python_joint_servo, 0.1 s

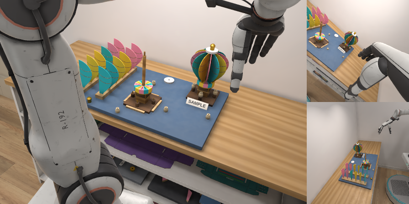R joints 45 -12 110 11 69 -75, 457 -244 1258, 0 0 -100, 100 0 0, 136, tips 21 -16 175, 30 148 177, 6 149 178, -18 150 173, -40 147 146. Torso joints 589. Base. Camera -234 -204 1613, 78 21 -59, 30 -95 5
arm.servo_j([0.791, -0.218, 1.919, 0.199, 1.199, -1.303])
arm.gripper.move(0.136)
arm.move_thumb(0.021, -0.016, 0.175)
arm.move_index(0.030, 0.148, 0.177)
arm.move_middle(0.006, 0.149, 0.178)
arm.move_ring(-0.018, 0.150, 0.173)
arm.move_little(-0.040, 0.147, 0.146)
torso.move(0.589)
base.move(0.000, 0.000, 0.000)

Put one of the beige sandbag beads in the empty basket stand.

arm.servo_j([0.789, -0.218, 1.918, 0.196, 1.198, -1.301])
base.move(0.034, 0.046, 0.000)
